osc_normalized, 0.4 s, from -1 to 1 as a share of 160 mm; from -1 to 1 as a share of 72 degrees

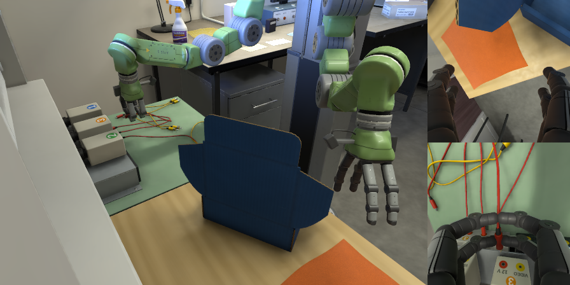R 574 -216 104, -2 -18 -98, -1 98 -18, 0, tips 18 -7 130, 18 6 131, -18 10 129, -18 -10 129. L 351 519 171, 22 26 -94, -48 -81 -34, 126, tips 18 74 147, 18 -74 147, -18 -74 147, -18 74 147. Base. Camera 838 744 619, -44 -71 -55, -84 54 -2

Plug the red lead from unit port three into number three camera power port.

[0.207, 0.016, -0.073, 0.000, 0.000, 0.000, 1.00, 0.000, 0.000, 0.000, 0.000, 0.000, 0.000, 0.000, 0.000, 0.000, 0.000, 0.000, 0.000, 0.000, 0.000, 0.000, 0.000, 0.000, 0.000, -1.00, 0.000, 0.000, 0.000, 0.000, 0.000, 0.000, 0.000, 0.000, 0.000, 0.000, 0.000, 0.000, 0.000, 0.000, 0.000]
